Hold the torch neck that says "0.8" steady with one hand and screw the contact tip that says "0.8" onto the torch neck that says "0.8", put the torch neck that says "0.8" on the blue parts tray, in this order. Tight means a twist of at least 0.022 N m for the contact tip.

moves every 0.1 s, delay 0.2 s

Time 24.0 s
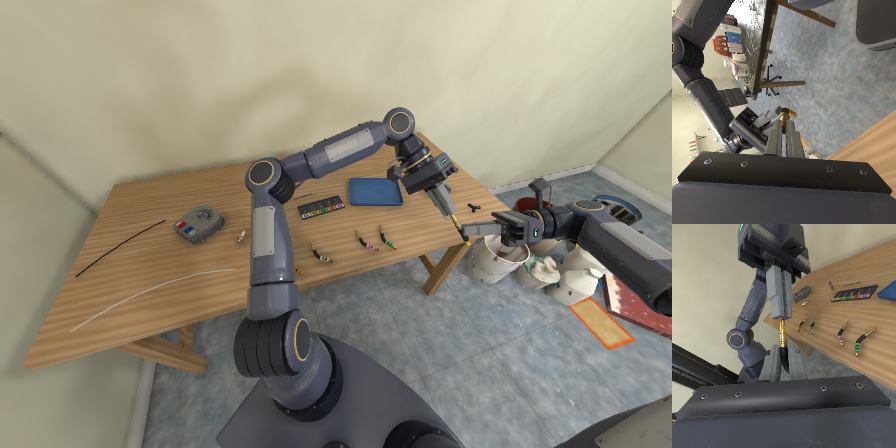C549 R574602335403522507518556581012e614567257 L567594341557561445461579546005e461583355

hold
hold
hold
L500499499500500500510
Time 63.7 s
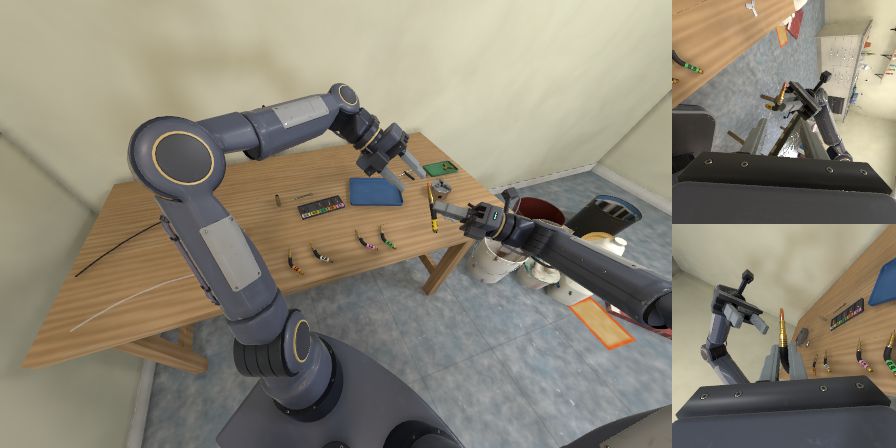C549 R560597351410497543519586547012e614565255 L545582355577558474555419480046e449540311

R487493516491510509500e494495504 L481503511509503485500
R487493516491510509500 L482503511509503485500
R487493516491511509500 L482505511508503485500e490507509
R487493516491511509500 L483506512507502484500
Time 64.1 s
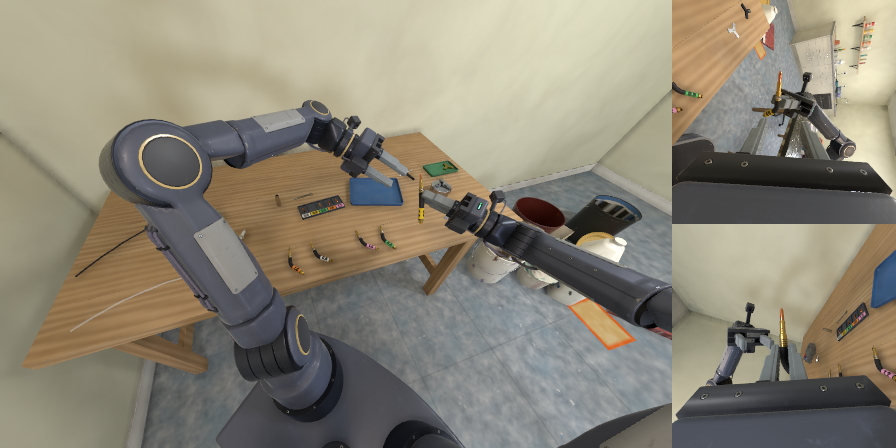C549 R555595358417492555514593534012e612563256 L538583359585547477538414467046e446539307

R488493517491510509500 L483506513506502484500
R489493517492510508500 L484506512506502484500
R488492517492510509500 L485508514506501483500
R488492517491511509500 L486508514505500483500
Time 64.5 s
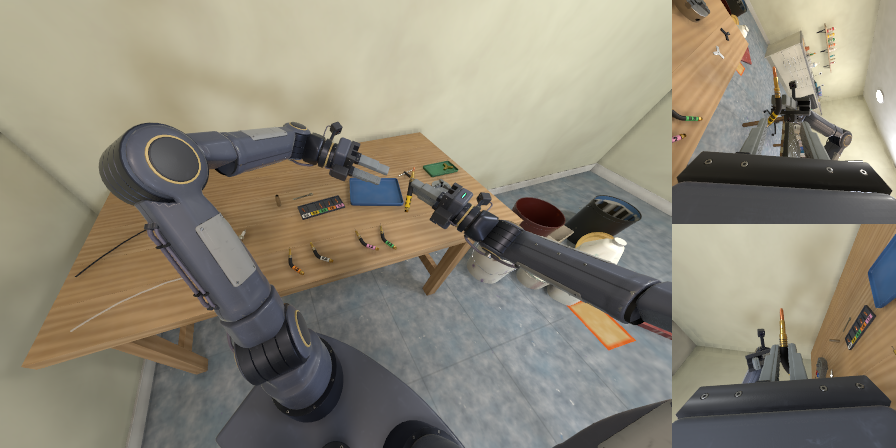C549 R549592366429491570504598517012e610562258 L529586365594526478514412455046e442543312

R488492517491510509500 L487508513503500483500
R489492518491510509500 L488508513503500483500
R490492519491510509500 L490508513503500483500
R490492517492510508500 L492508512502499484500
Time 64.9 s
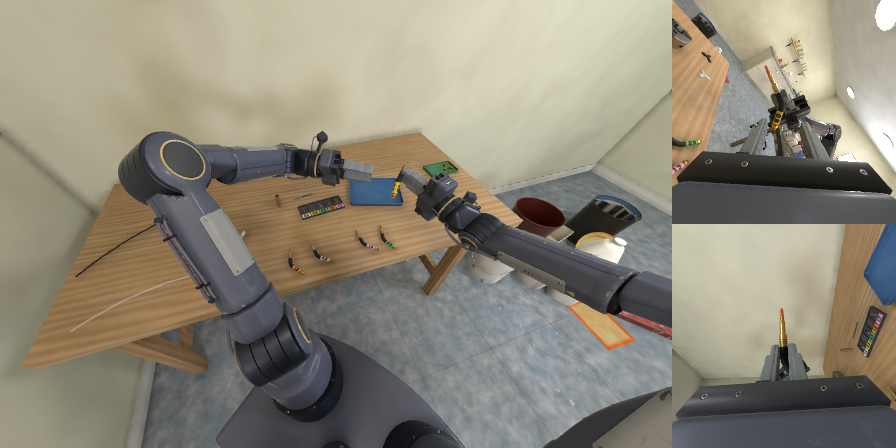C549 R543590375442493581492600504012e607562261 L523589371598502478491415449046e436552321

R494494509495507505500 L500503506501499490500
L510498498500500497500
L518496494
L520496494
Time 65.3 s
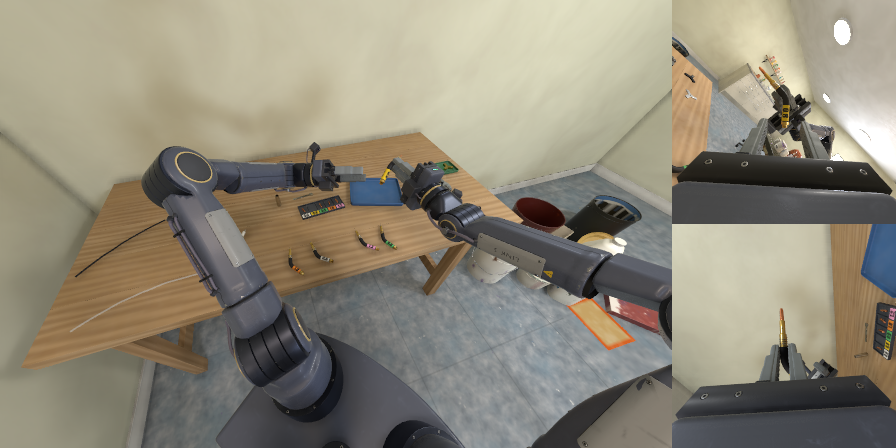C549 R539587381454497589482598494012e599557265 L520593376596482479473420446046e432562330

L520496494
L520495493
L518495494
L513496496
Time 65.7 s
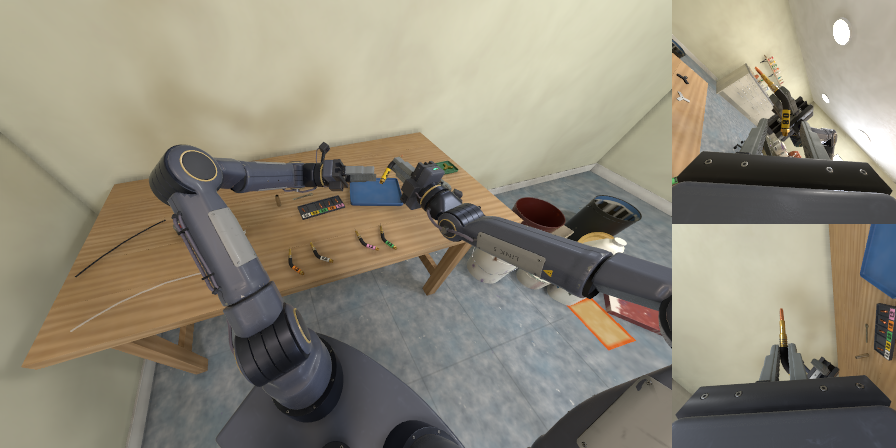C549 R540587382454497589481598494012e598557265 L528591375596482478473420446046e433562331

R500499499 L507498497
hold
hold
hold
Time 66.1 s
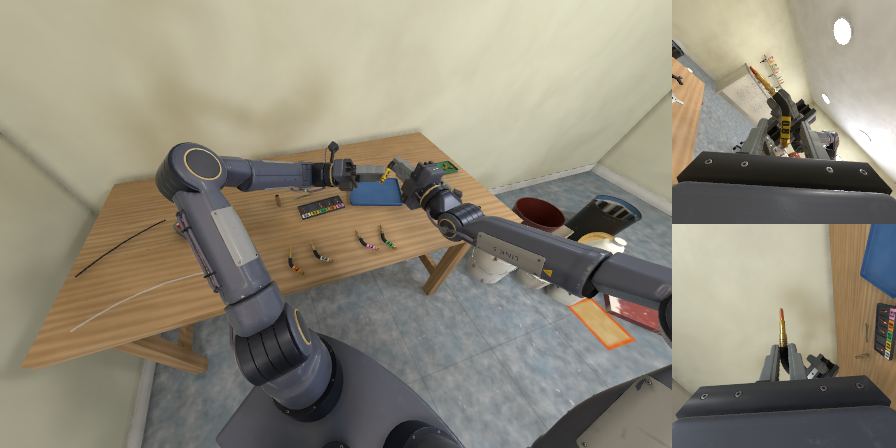C549 R539587382454497589481598494012e598557265 L534590373596482478473420447046e435561332

hold
hold
R501499497 L501499498
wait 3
L500499499500500500460
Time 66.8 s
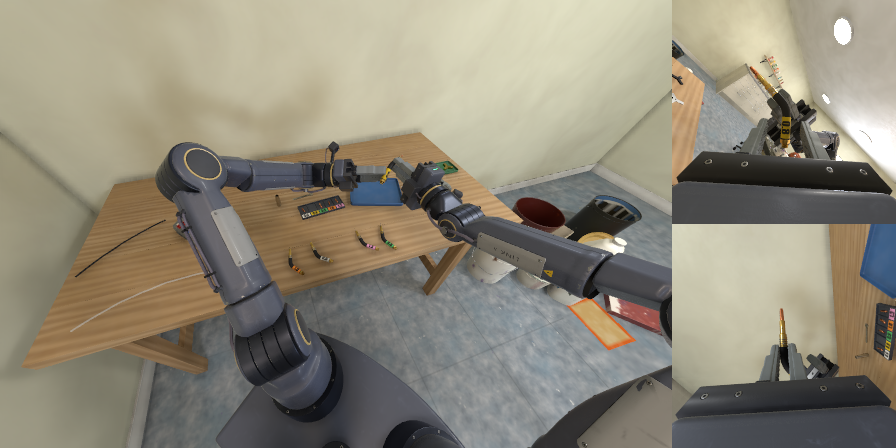C549 R540587381454497589481598494012e598557265 L534590373596482479473420447046e435561332

L500499500500500500460
L500499500500500500460
hold
L500499498501500500460
L500499498501500500473
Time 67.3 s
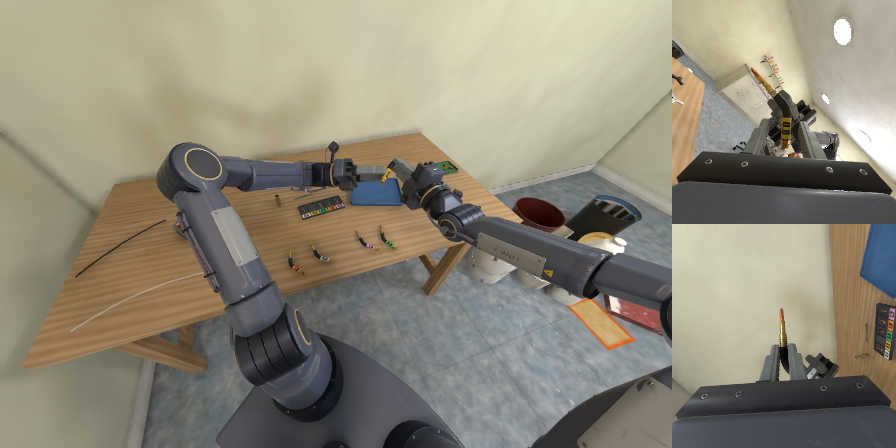C549 R540587381454497589481598494012e598557265 L534590374596482479473420447034e435562332

R500497498
hold
hold
R500498498
hold
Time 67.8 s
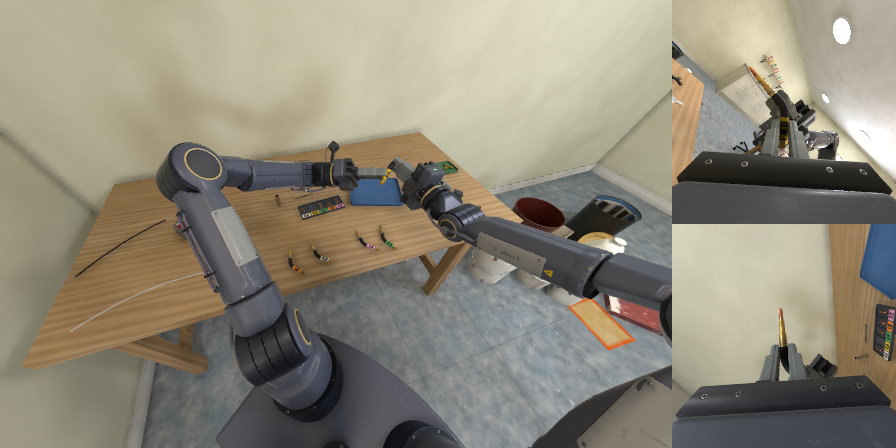C549 R540587382454497589482598494012e598557265 L534590373596482478473420446012e435561332

hold
R500498498500500501528
hold
hold
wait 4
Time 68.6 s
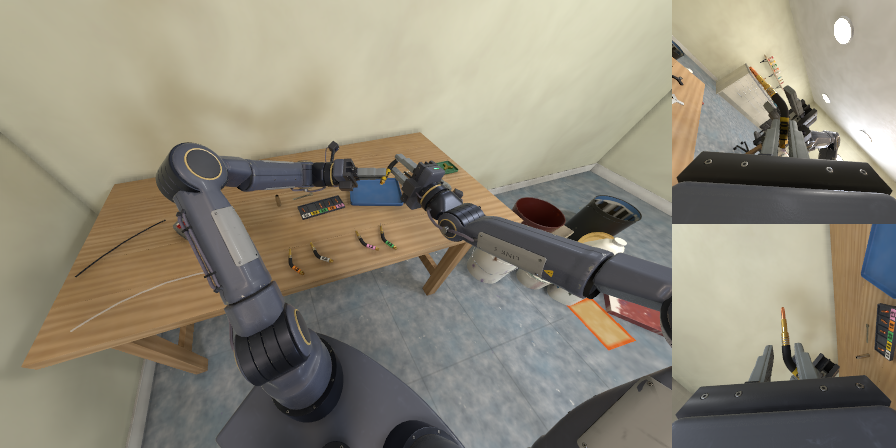C549 R540587381454496589481598494037e598557265 L534590374596482478473420446012e435561332

hold
R502500495
R505500490
R510499481
R515499470
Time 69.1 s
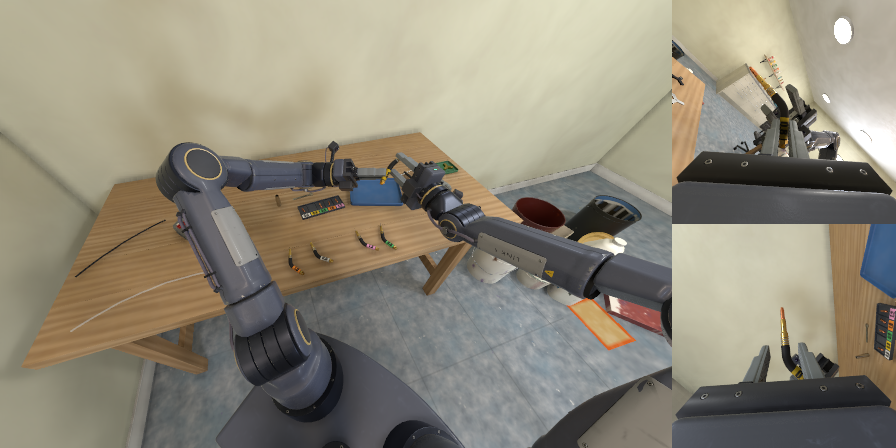C549 R540587381454497589481598494040e599557264 L534590374596482478473420446012e435561332

R519497463e515492468 L500502501501500502500
R522493462e515492463 L501506506503500505500
R524491462 L502512512506499508500
R523490462 L502517518509499512500
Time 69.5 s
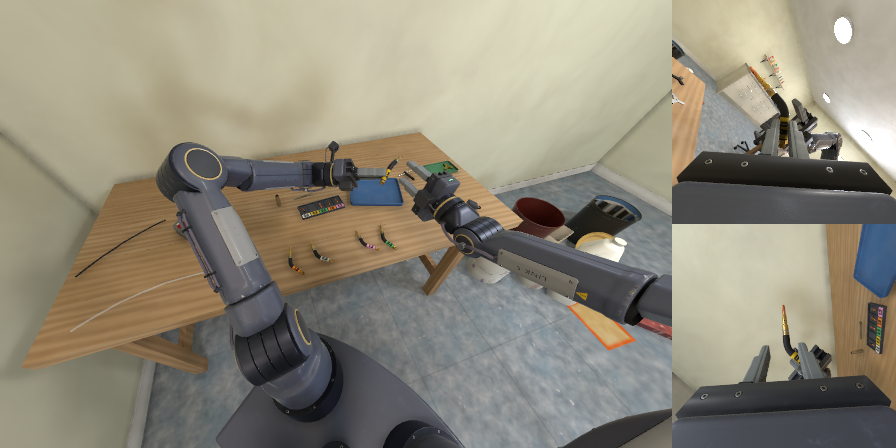C549 R546587370455497589481598494040e603553254 L534590374596483478474420446012e436561333

R523490463 L501521522510499515500
R523490463 L501522523510499516500
R519492469 L501522523510499515500
R513494478 L501521523511499515500
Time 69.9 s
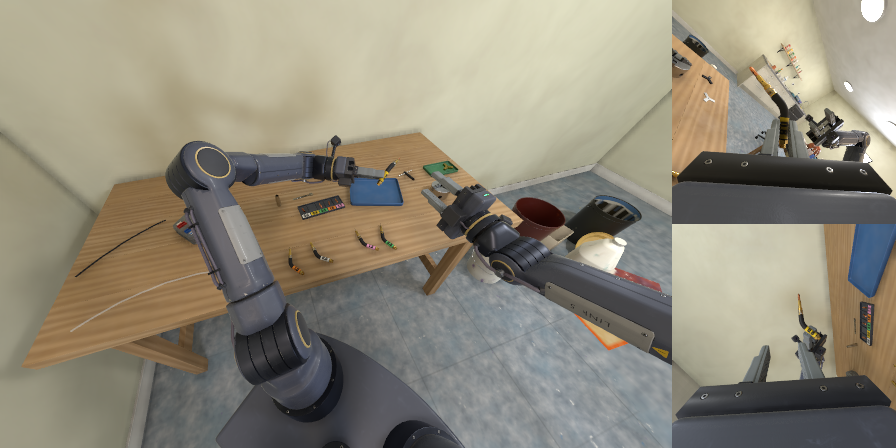C549 R556583354455497589481598494040e605548236 L534598382598502478488424437012e439562335

R507496488 L501522524511499515500
R503497494 L500522524511499515500
L500522524510499515500
L500520523510499515500
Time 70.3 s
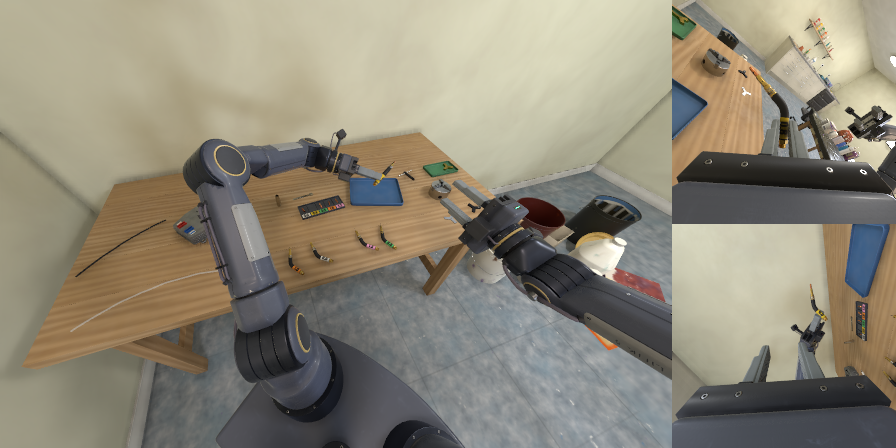C548 R562580344455497589481598494040e602544225 L535608393594527481505434425012e445563339

L500520524511499516500
L499521524511499516500
L499521524511499515500
L499520525511499515500
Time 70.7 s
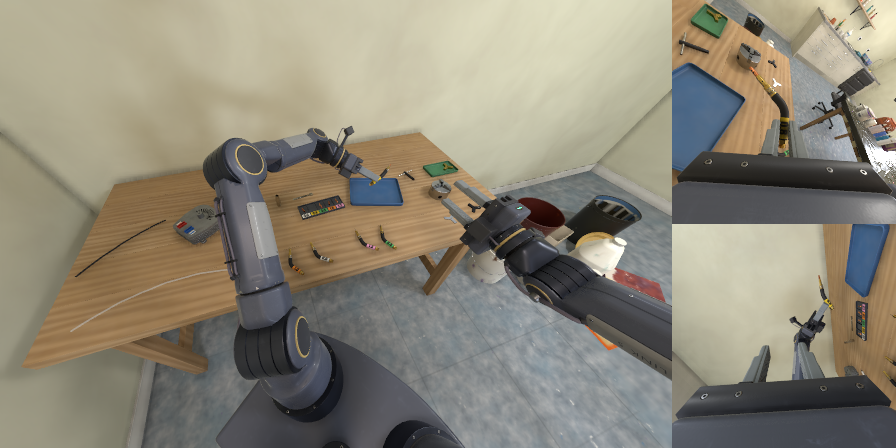C549 R563580344455497589481598494040e602544224 L534617403585551488519449416012e452564342

L499519525511499515500
L499520524511499515500
L498520524511499515500
L498520524511500515500
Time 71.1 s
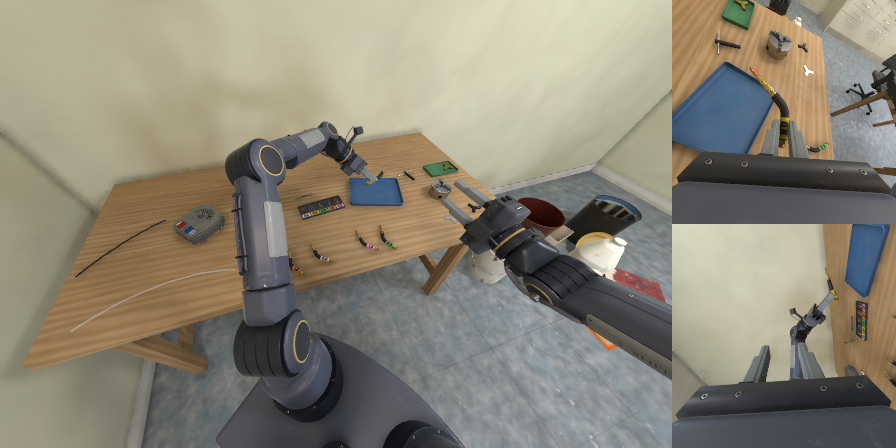C549 R563580344455497589481598494040e602544224 L534627415572570499530468410012e461566346

L498521524510500515500
L498523522509499514500
L499526517508499510500
L500530509505499506500
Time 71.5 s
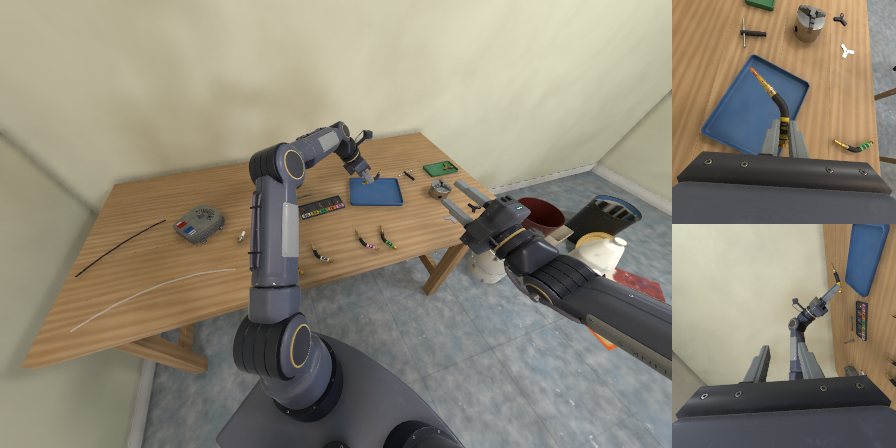C549 R562580344455497589481598494040e602544224 L533636426554583511535490407012e471570349

L499528502
L499520499
L499512499
hold
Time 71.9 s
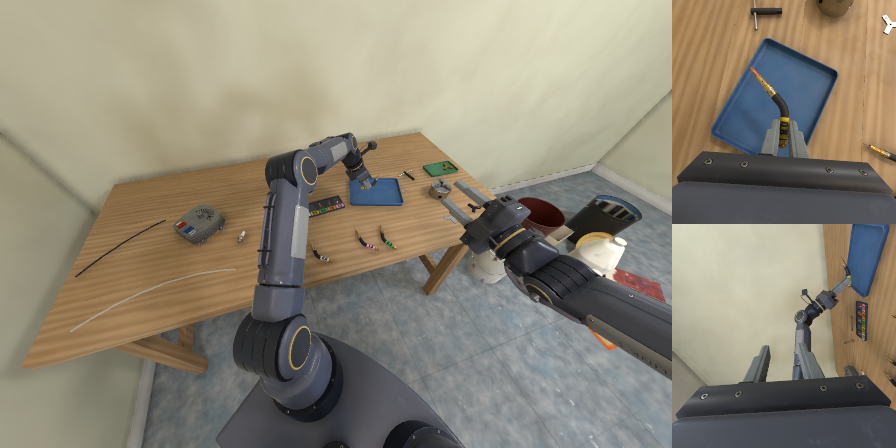C549 R562580344455497589481598494040e602544224 L533649431545588518536500407012e476575351

L500500499
hold
hold
L500504499
L500511499
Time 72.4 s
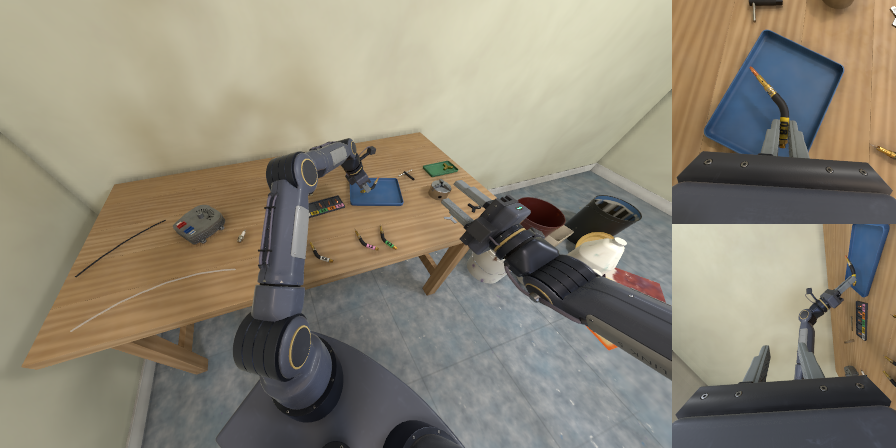C549 R562580344454497589481598494040e602544224 L533652431545588518537500407012e475576352

L500516498
L500515498
L500511499
L500507499
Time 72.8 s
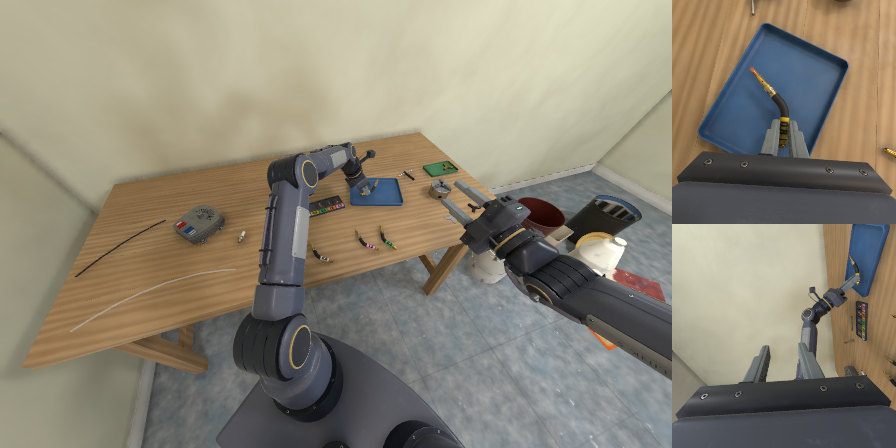C549 R562580344454497589481598494040e602544224 L533657431545588517537500407012e476578353

L500503499
hold
hold
L499501499500500500522
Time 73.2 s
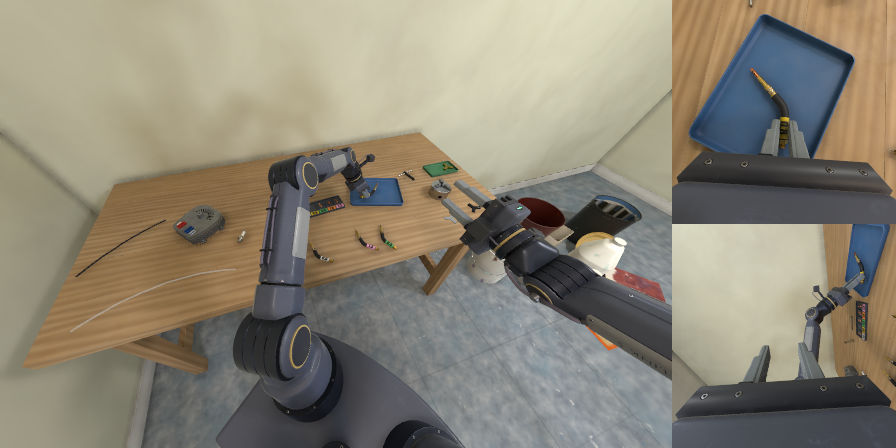C548 R562580344454496589481598494040e602544224 L533660431545587518537500407012e476580354

L499499499
hold
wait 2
L500498499
L498494498
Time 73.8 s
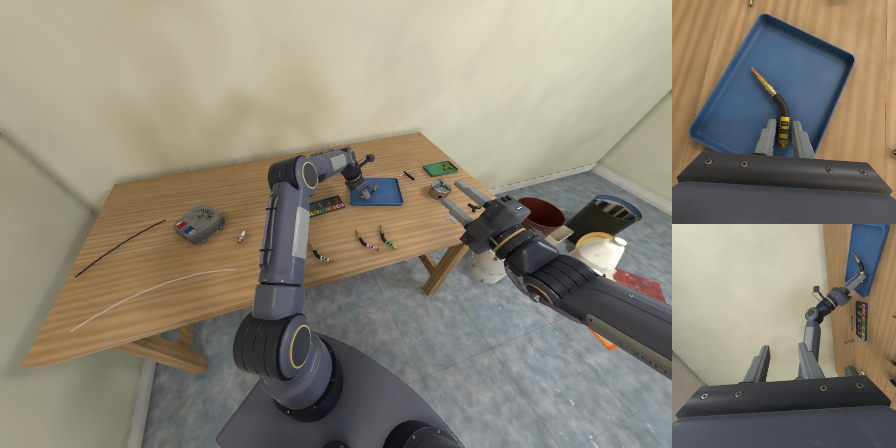C549 R562580344454497589481598494040e602544224 L533660431545587518537500407030e475580354

L495489497
L492482496
L490476495
L488467494
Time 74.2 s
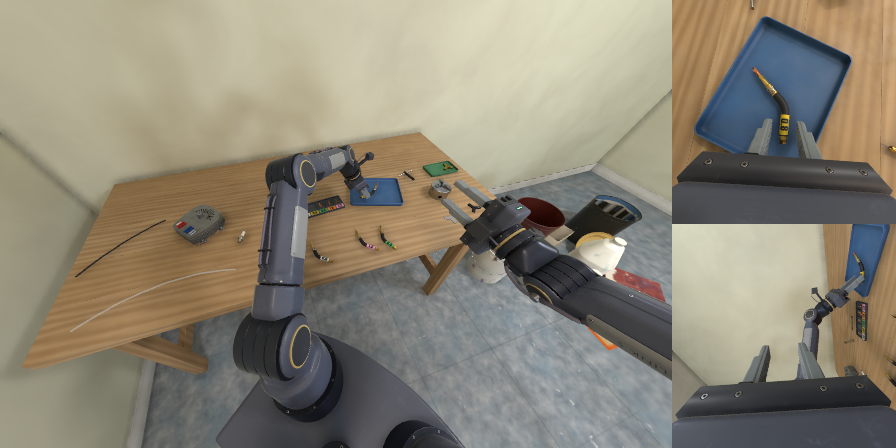C549 R562580344454497589481598494040e602544224 L531657430545587518537500407034e475578353

L486461494
L486461494
L488465494
L492476495
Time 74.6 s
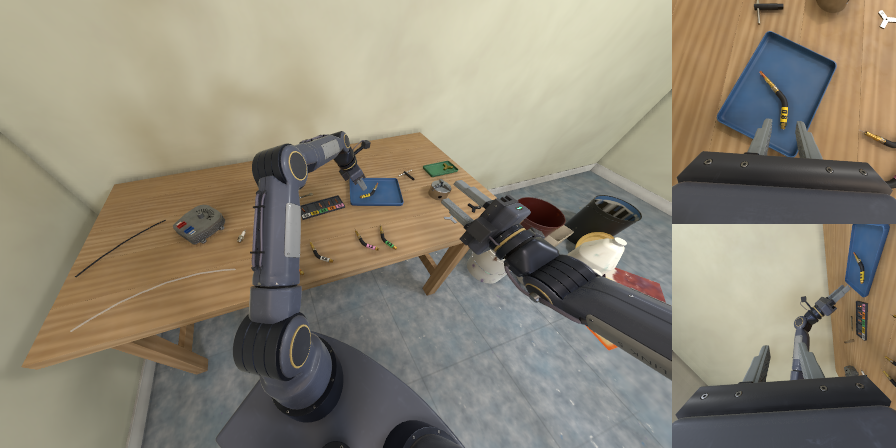C549 R562580344454497589481598494040e602544224 L526643428545587518537500407034e471570349

L495484497
hold
L499497499
hold
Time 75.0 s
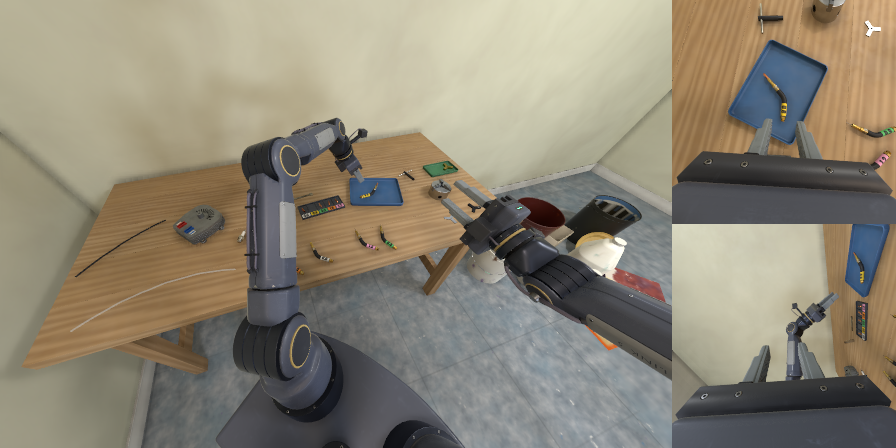C549 R563580344454497589481598494040e602544224 L523633427545587518537500407034e468565345

hold
hold
hold
hold
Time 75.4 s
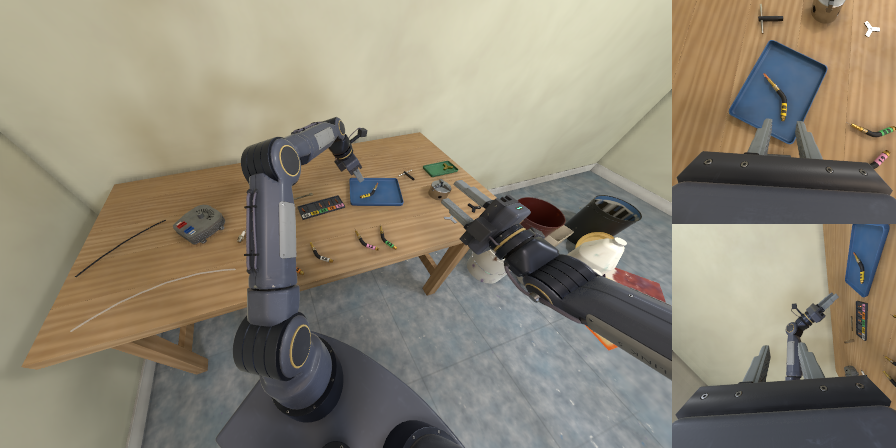C549 R563580344454497589481598494040e602544224 L523633427545587518537500407034e468564345

hold
hold
hold
hold
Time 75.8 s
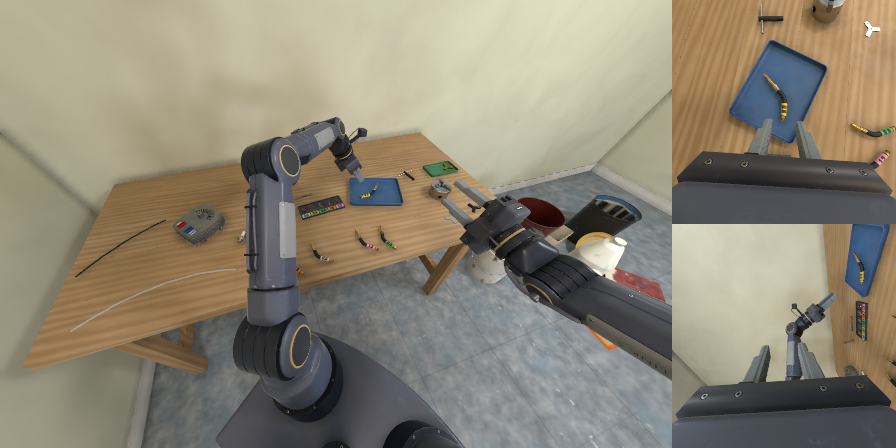C549 R562580344454497589481598494040e602544224 L523633427545587518537500407034e468564345

done
